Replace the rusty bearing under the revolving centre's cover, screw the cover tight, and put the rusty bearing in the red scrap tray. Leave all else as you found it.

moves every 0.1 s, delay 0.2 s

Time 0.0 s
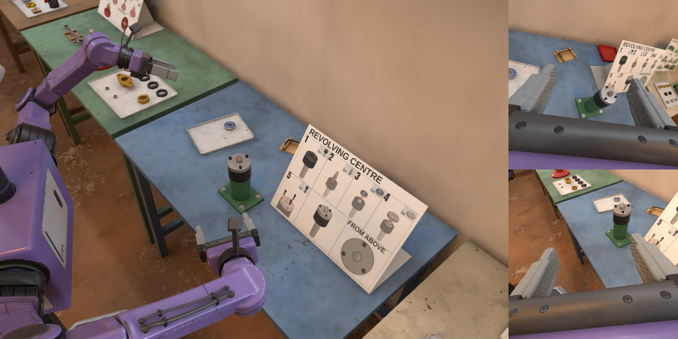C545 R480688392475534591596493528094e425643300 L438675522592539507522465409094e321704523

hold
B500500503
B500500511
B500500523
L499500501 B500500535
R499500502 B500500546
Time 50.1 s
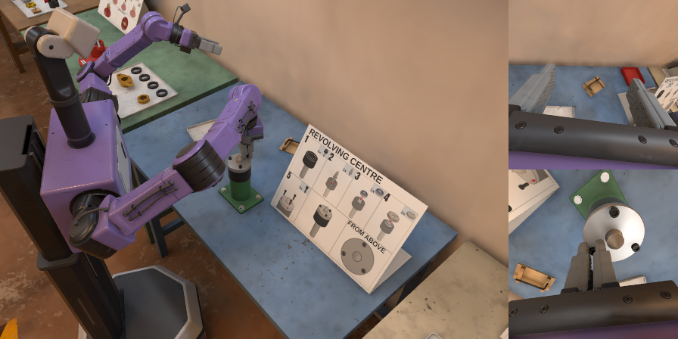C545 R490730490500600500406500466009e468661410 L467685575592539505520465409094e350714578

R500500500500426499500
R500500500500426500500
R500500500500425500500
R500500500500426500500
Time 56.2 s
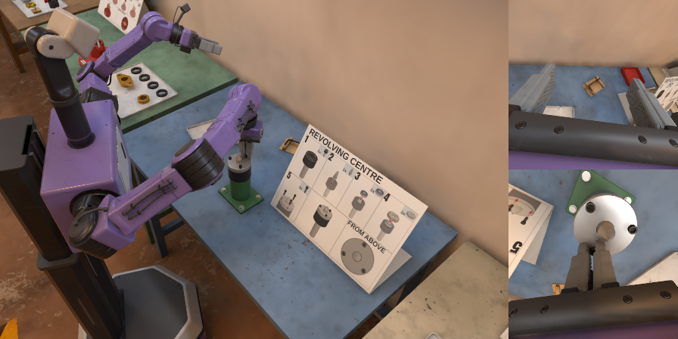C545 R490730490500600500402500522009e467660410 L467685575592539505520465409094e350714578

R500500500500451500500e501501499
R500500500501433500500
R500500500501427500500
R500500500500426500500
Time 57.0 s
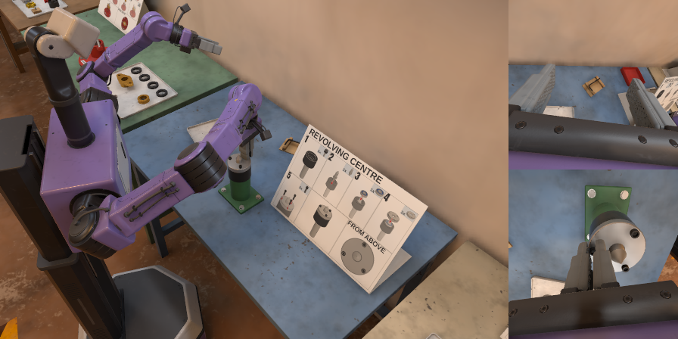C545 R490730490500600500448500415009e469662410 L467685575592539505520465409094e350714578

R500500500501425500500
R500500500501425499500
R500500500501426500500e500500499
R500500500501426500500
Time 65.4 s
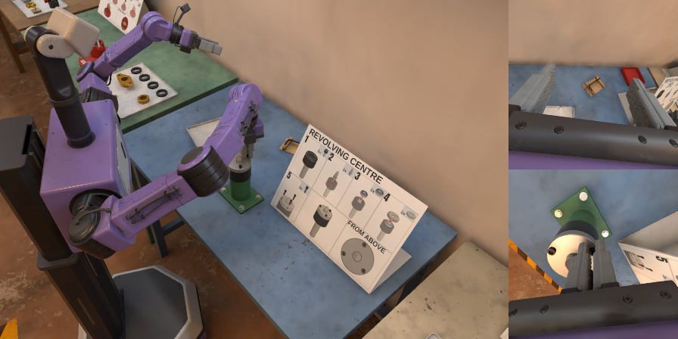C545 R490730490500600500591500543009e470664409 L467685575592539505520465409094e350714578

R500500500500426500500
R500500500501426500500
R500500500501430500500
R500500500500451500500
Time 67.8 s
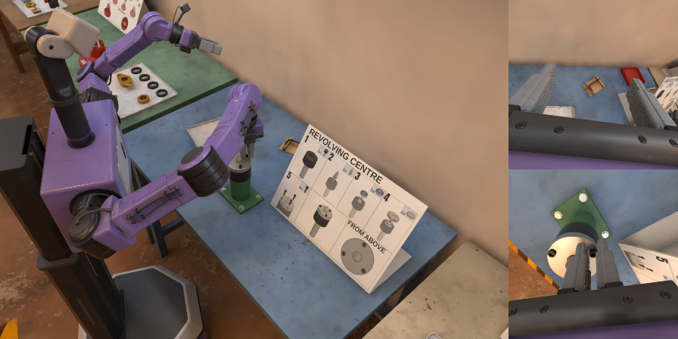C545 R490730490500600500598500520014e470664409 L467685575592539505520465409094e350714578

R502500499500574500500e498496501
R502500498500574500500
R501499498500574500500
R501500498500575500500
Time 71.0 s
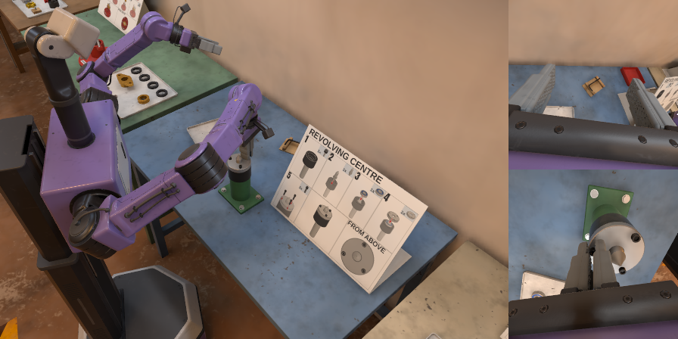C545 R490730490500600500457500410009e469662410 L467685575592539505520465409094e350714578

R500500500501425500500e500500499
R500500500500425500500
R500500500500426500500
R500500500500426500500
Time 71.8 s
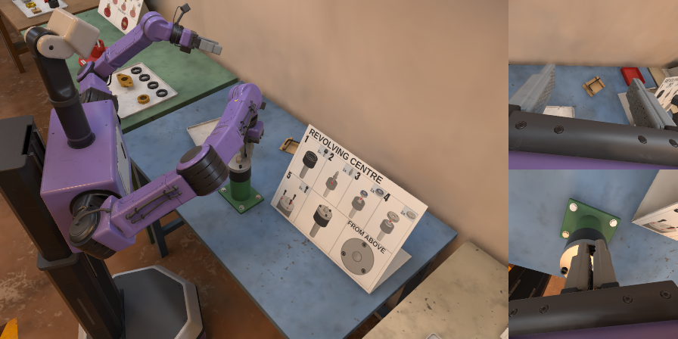C545 R490730490500600500598500478009e470664409 L467685575592539505520465409094e350714578

R500500499500426500500
R500500500500425500500
R500500500500425500500
R500500500500425500500
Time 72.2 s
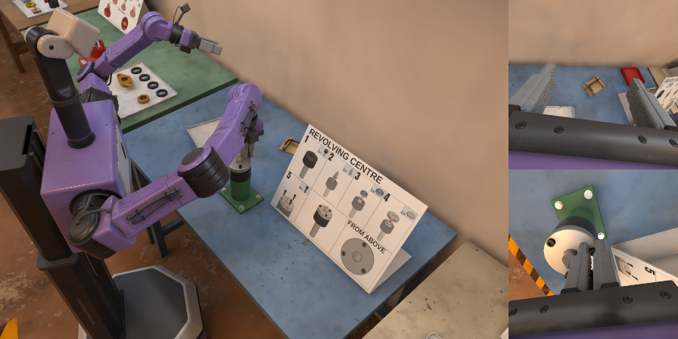C545 R490730490500600500578500562009e470665409 L467685575592539505520465409094e350714578

R500500500500426500500
R500500500500426500500
R500500500500439500500
R500500500500463500500
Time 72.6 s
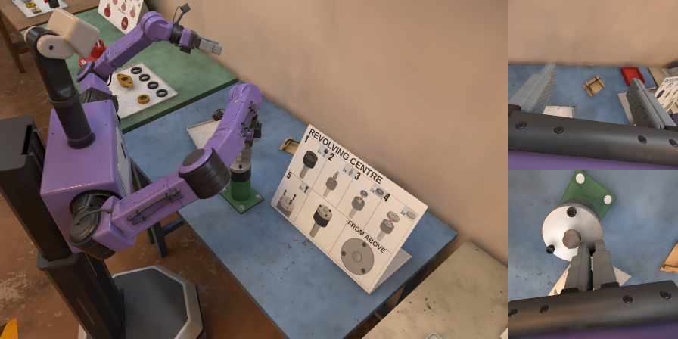C545 R490730490500600500500500600009e471665409 L467685575592539505520465409094e350714578

hold
hold
hold
R500500500500500500510
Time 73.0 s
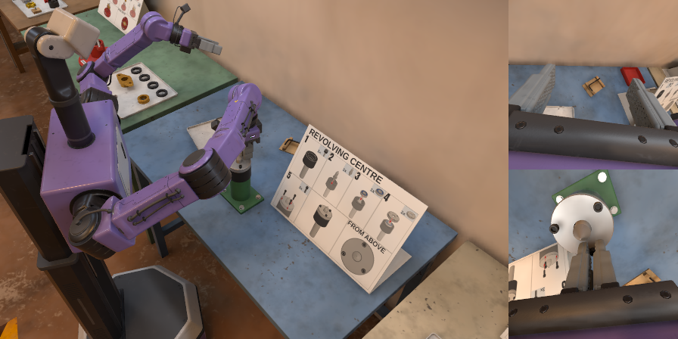C545 R490730490500600500458500591009e471666409 L467685575592539505520465409094e350714578

R500500500500500500505
R500500500500504500500
R501500499500525500500e499497500
R503500499500549500500
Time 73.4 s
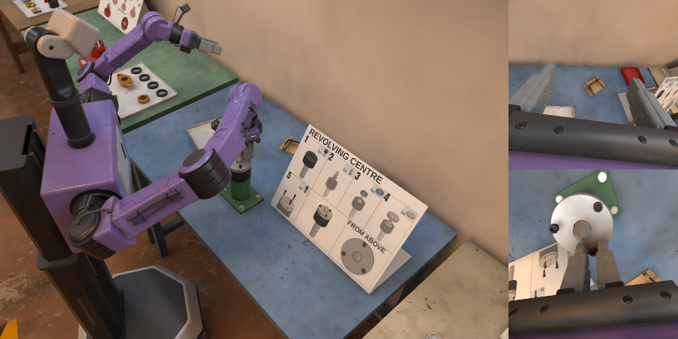C545 R490730490500600500458500591014e471666409 L467685575592539505520465409094e350714578

R502500499500567500500
R501501499500573500500
R498500499500574500500
R498500500500574500500
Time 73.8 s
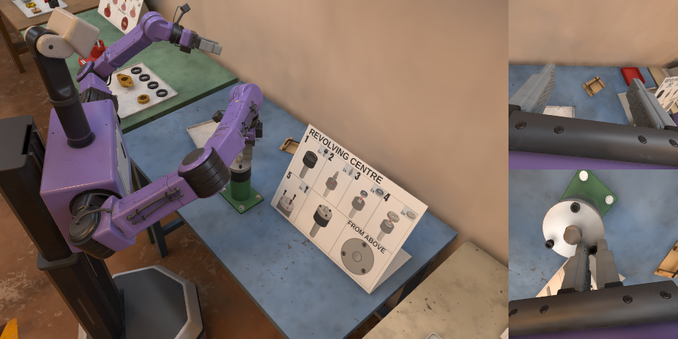C545 R491730490500600500513500599014e471665409 L467685575592539505520465409094e350714578

R497499502500574500500
R498500503500575500500e497497504
R500500503500575500500
R501500502500575500500
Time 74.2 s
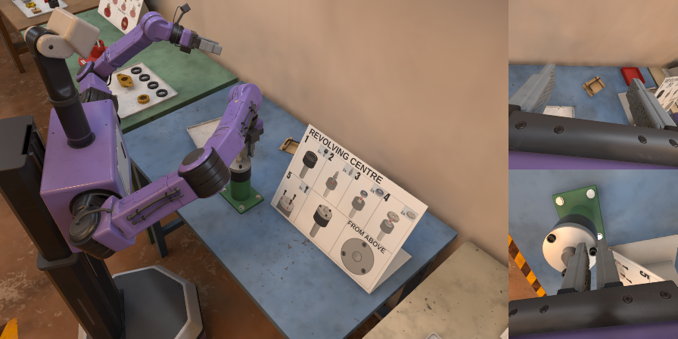C545 R490730490500600500585500552014e471665409 L467685575592539505520465409094e350714578

R502500501500574500500
R502500499500574500500
R502500498500574500500
R502499498500574500500
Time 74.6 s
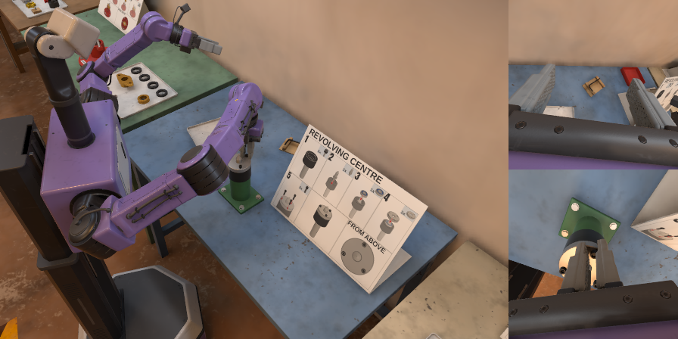C545 R491730491499600500594501465014e470664410 L467685575592539505520465409094e350714578

R501500498500574500500
R500500498499574500500e497495500
R499500498499575500500
R499500498499575500500
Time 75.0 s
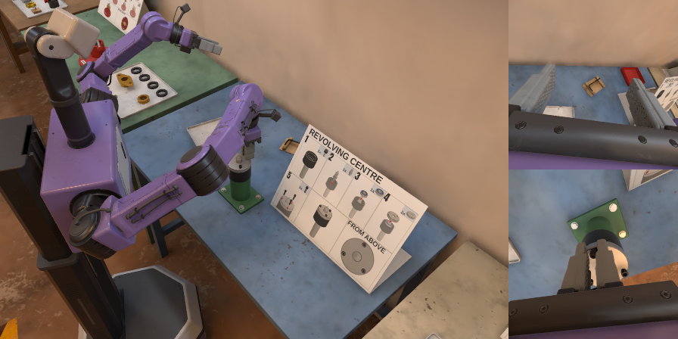C545 R491730490500600501532501405014e470664409 L467685575592539505520465409094e350714578

R498500499500575500500
R497500500500574500500
R498499502500574500500
R498500503500574500500
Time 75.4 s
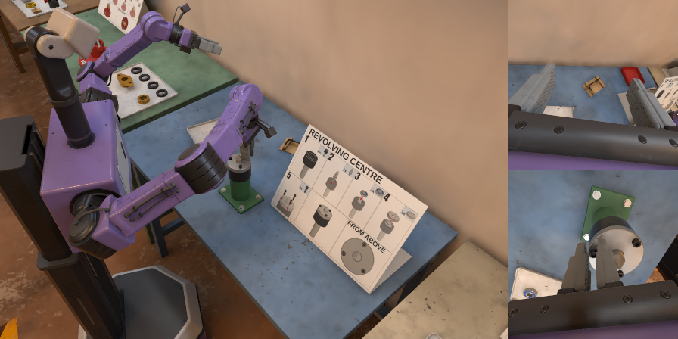C545 R491730489500600500445500416014e469662409 L467685575592539505520465409094e350714578

R500500501500574500500e496495503
R500500499500570500500
R500500498500550500500
R500500498
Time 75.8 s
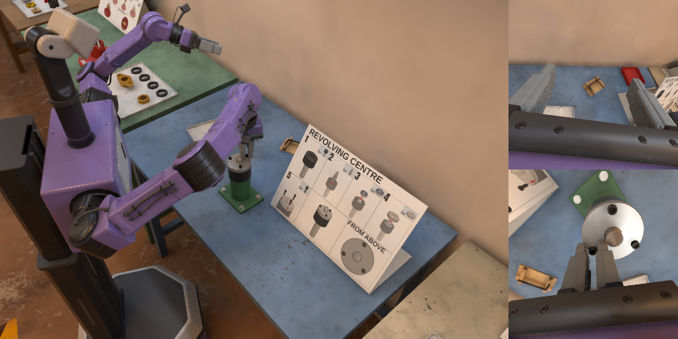C545 R490730490500600500401500490014e468661410 L467685575592539505520465409094e350714578

hold
hold
hold
R500499500500500500486
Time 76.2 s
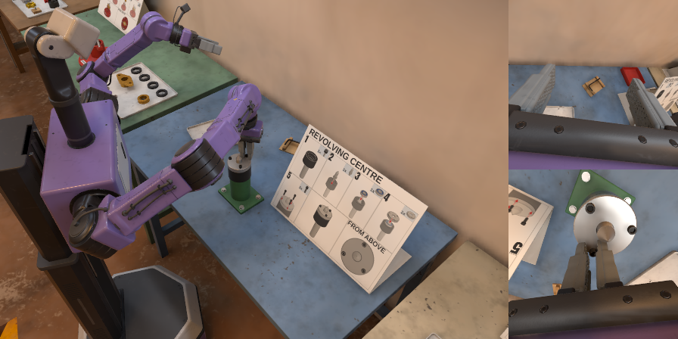C545 R490730490500600500403500523014e467660410 L467685575592539505520465409094e350714578

hold
hold
hold
R500500500500496500500
R500499500500475500500
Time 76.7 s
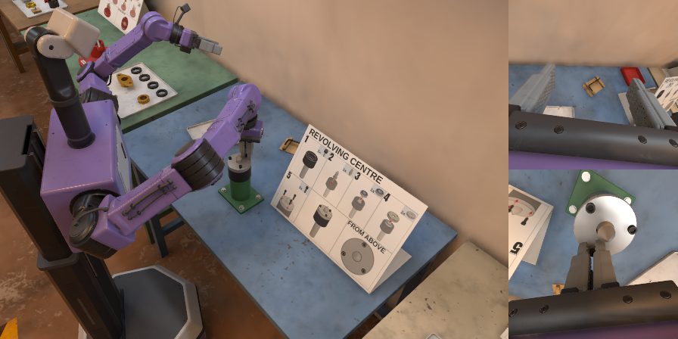C545 R490730490500600500403500523009e467660410 L467685575592539505520465409094e350714578

R500499500500452500500
R500499500500434500500
R500499500500428500500
R500499500500427500500
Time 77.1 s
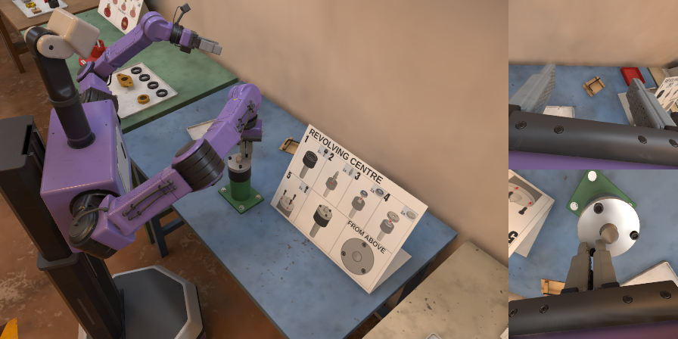C545 R490730490500600500400500498009e468661410 L467685575592539505520465409094e350714578

R500500500500427500500
R499500500501427500500
R499500500501427500500
R499500500500427500500
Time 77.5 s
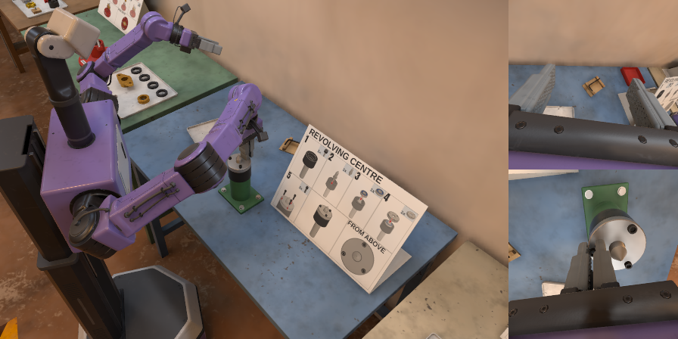C545 R491730490500600500437500423009e469662410 L467685575592539505520465409094e350714578

R499500500500427500500
R499500500500426500500
R499500500500426500500e500500500
R499500500500427500500
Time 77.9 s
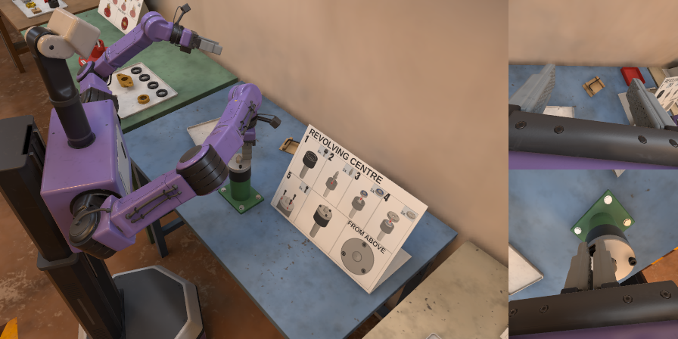C545 R491730490500600500519500402009e470663409 L467685575592539505520465409094e350714578

R500500500500427500500
R500500500500427500500
R500500500500427500500
R500500500500427500500
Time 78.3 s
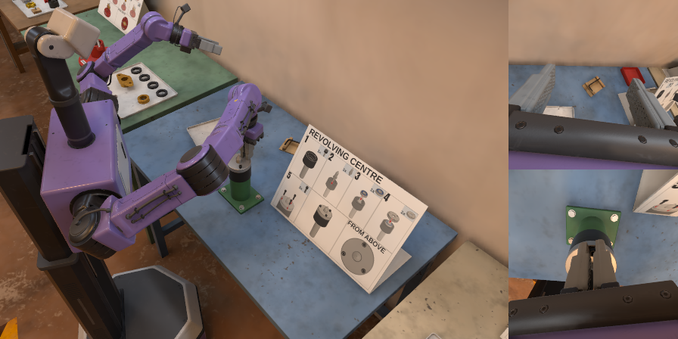C545 R490730490500600500588500453009e470664409 L467685575592539505520465409094e350714578

R500500500500427500500
R500499500500426500500
R500499500500426500500
R500498500500427501500
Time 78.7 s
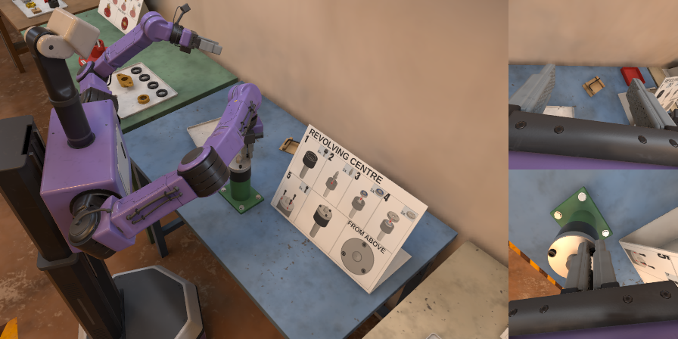C545 R490730490500600500592500538009e470665409 L467685575592539505520465409094e350714578

R500497500500427501500
R500497499500427500500
R500499499500431500500
R500499500500451500500
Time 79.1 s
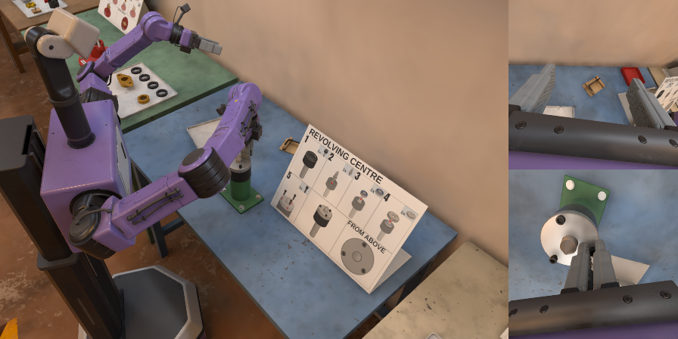C545 R490730490500600500529500596009e471665409 L467685575592539505520465409094e350714578

R500500500500475500500
hold
hold
hold
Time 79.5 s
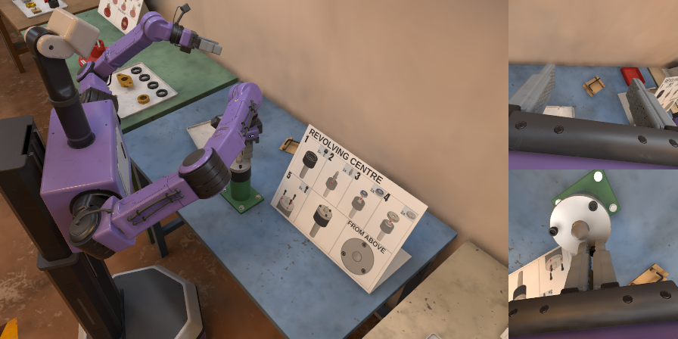C545 R490729490500600500465500594009e471665409 L467685575592539505520465409094e350714578

R500499500500500500510
R500499500500500500507
hold
hold
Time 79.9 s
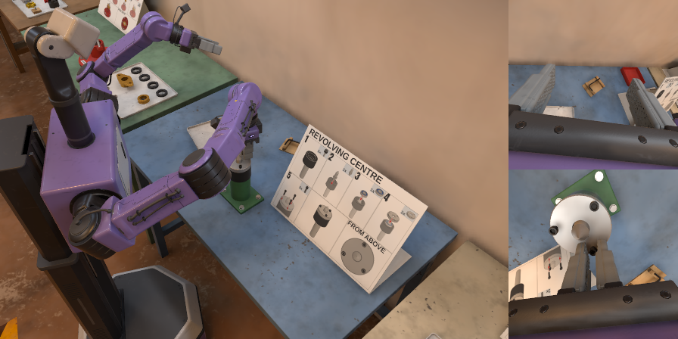C545 R490729490500600500465500593019e471665408 L467685575592539505520465409094e350714578

R500500499500504500500
R502497499500525500500
R503494499500548500500e497494501
R503492500500566500500
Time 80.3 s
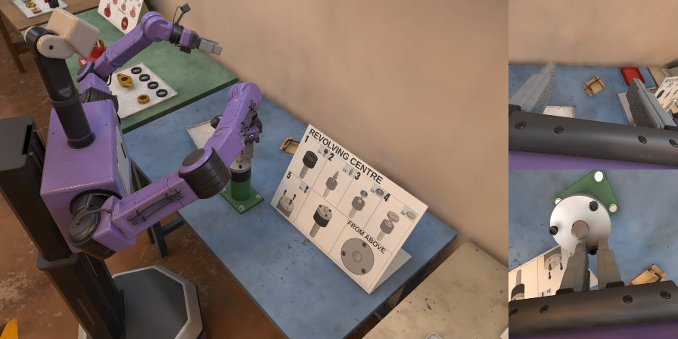C545 R490729490500600500467500594016e471665409 L467685575592539505520465409094e350714578

R500493502500572500500
R495496507500573500500
R491498511500573500500
R488499514500573500500
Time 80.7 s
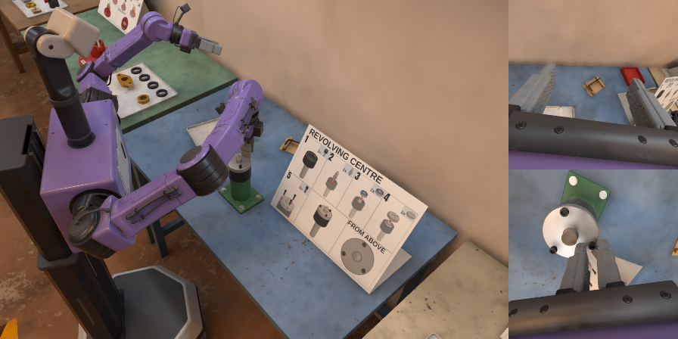C545 R491727490500600500541500591016e470664409 L467685575592539505520465409094e350714578

R487500513500574500500
R485500510500574500500
R484500505500573500500e496495503
R482499499500573500500e496492497
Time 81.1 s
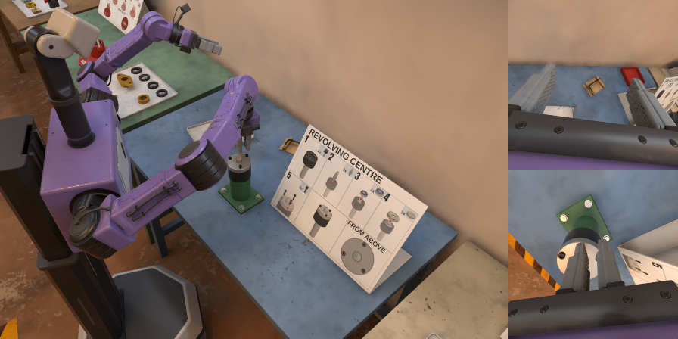C545 R487727494500600500596500526016e469663413 L467685575592539505520465409094e350714578

R481500493500573500500e497490491
R481500487500573500500
R482500483500573500500
R486500483500574500500
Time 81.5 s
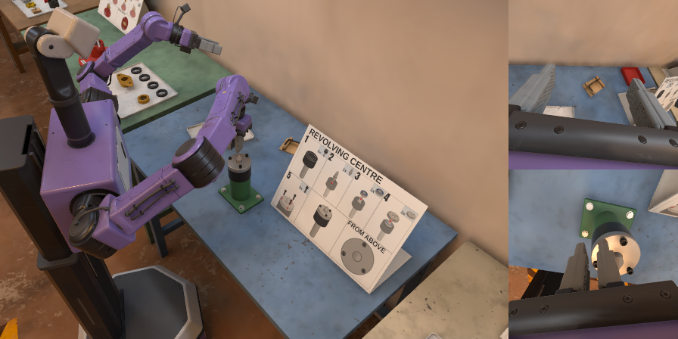C545 R481727494500600500582500442016e467661413 L467685575592539505520465409094e350714578

R491499487500574500500
R496499492500574501500
R499500496500573501500e496494498
R501502498499573501500
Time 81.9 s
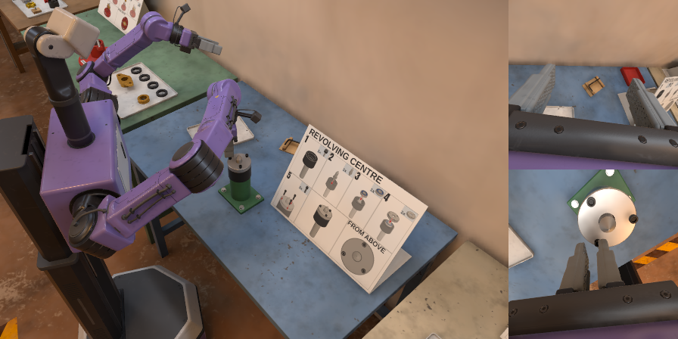C545 R476726489500600501507501400016e467658407 L467685575592539505520465409094e350714578

R502504500499573500500
R502506501499573500500
R503508501500573500500
R503508498500573500500
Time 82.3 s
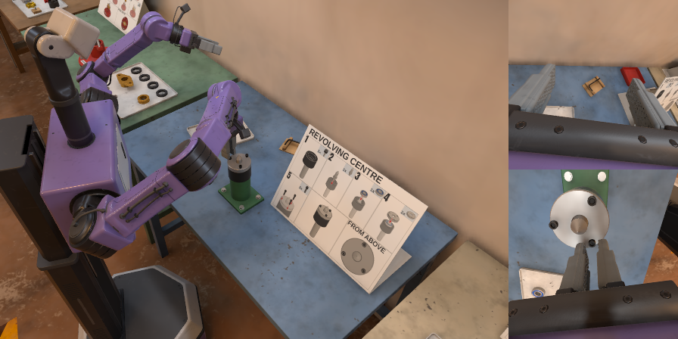C545 R477727488500600500428500431016e466656406 L467685575592539505520465409094e350714578

R502508496500569500500
R501505496500549500500
hold
R500500499500507500500
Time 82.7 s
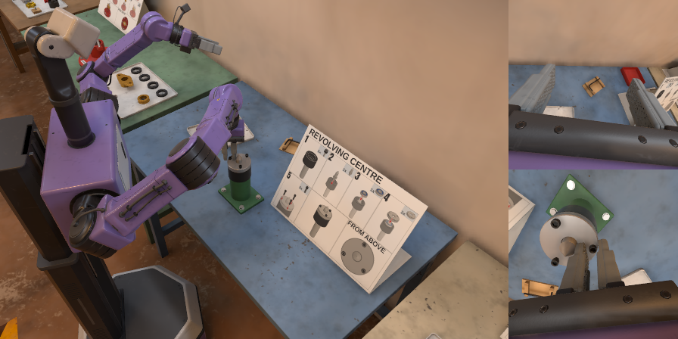C545 R477730488500600500400500510016e465656407 L467685575592539505520465409094e350714578

R500500500
hold
R500500500500500500484
hold
hold
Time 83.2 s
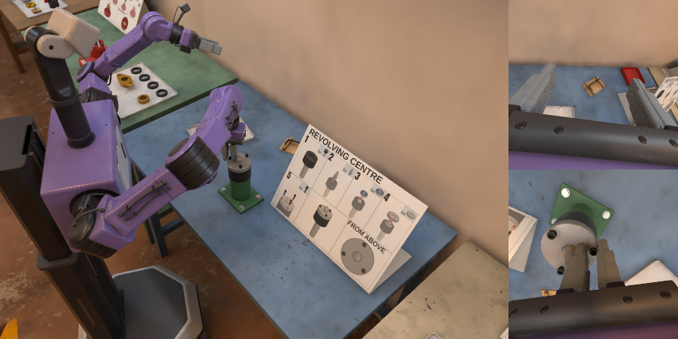C545 R477730487500600500403500522016e465656407 L467685575592539505520465409094e350714578

hold
R500500500500496500500
R500500500500476500500
R500500500500453500500
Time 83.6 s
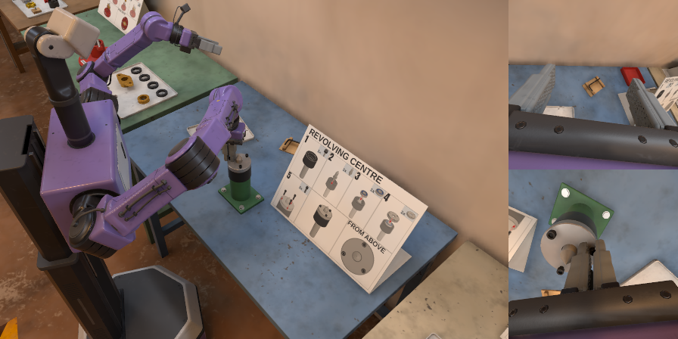C545 R477730487500600500403500522009e465656407 L467685575592539505520465409094e350714578

R500500500500436500500
R500500500501430500500e503503498
R500500500501429500500
R499500500500428500500
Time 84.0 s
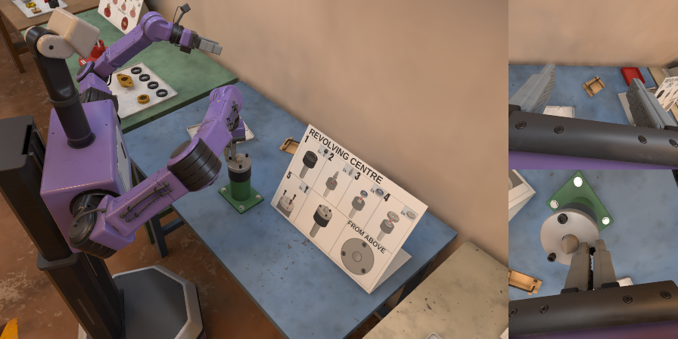C545 R477730488500600500405500469009e466657406 L467685575592539505520465409094e350714578

R499500500500428500500
R499500500500428500500
R499500500500429500500
R499500500500429500500
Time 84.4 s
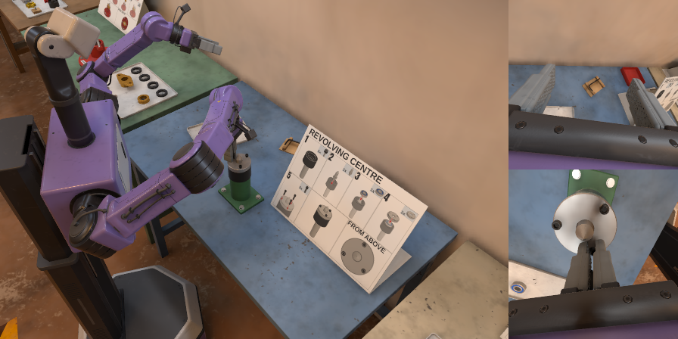C545 R478730488500600500462500407009e467658406 L467685575592539505520465409094e350714578

R499500500500429500500
R499500499500429500500
R499500499501429500500
R499500499500429501500
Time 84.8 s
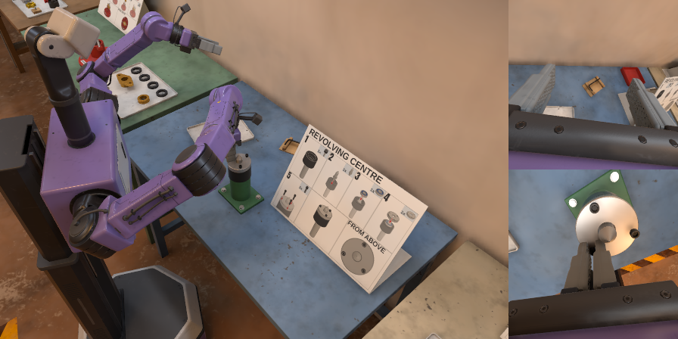C545 R477730488500600500546500411009e468660406 L467685575592539505520465409094e350714578

R499500499500428501500
R499500499500428500500
R500500499500428500500
R500500499500429500500e500500500
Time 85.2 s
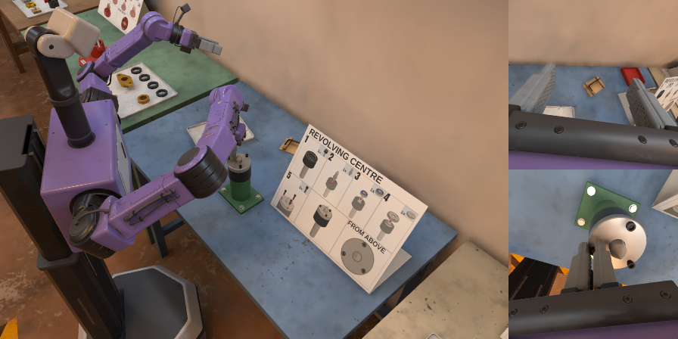C545 R477730488500600500597500477009e469661405 L467685575592539505520465409094e350714578

R500500499500429500500
R500500499500429500500
R500500499500429500500
R500500500500429500500
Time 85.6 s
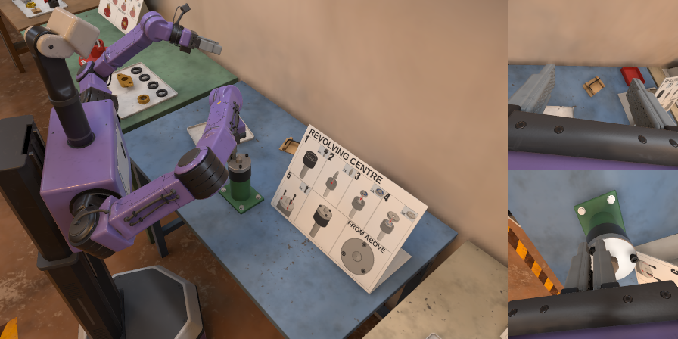C545 R477730488500600500581500558009e470662405 L467685575592539505520465409094e350714578

R500500500500429500500
R500500500500428500500
R500500500500428500500
R500500500500432500500
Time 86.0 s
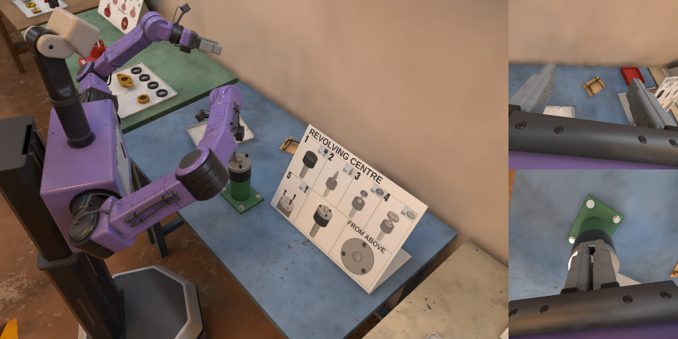C545 R477730488500600500509500600009e470662405 L467685575592539505520465409094e350714578

R500500500500453500500
R500500500500476500500
hold
hold
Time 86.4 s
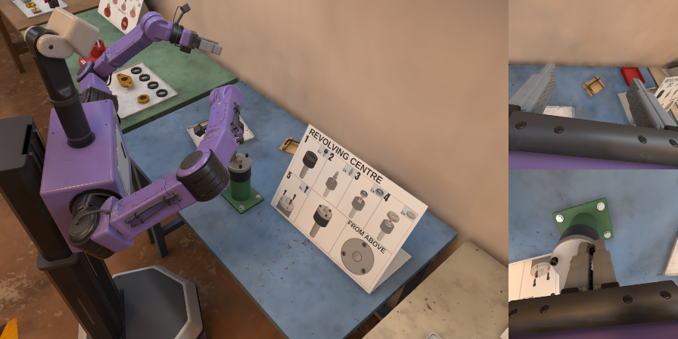C545 R477730488500600500441500581009e470663405 L467685575592539505520465409094e350714578

hold
R500500500500500500510
R500500500500500500505
hold
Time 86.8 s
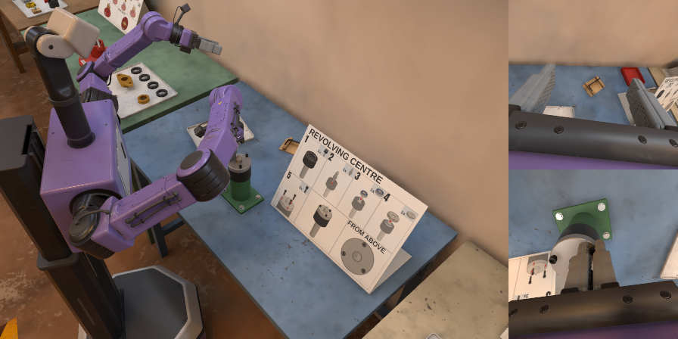C545 R477730488500600500439500579009e470663405 L467685575592539505520465409094e350714578

hold
R499500499500513500500
R497500499500535500500
R497500499500556500500e498496499
